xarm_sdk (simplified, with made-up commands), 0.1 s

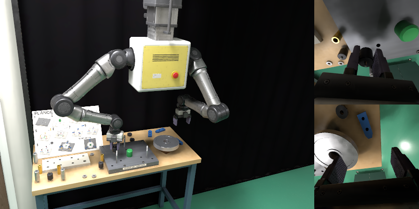R 120 -271 163, 0 0 -100, 0 -100 0, 94. L 30 241 102, 0 0 -100, -45 -90 0, 29. Base. Camera -1325 610 945, 84 -40 -37, -40 -91 7
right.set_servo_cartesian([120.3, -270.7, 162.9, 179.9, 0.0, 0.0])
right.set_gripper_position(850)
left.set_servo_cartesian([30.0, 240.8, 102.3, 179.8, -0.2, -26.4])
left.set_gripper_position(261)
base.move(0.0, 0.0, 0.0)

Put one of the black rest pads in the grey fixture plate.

right.set_servo_cartesian([120.1, -270.5, 162.9, 180.0, 0.0, 0.0])
left.set_servo_cartesian([6.2, 214.1, 93.2, 179.9, -0.1, -29.1])
left.set_gripper_position(12)
base.move(-0.1, 0.1, 0.0)
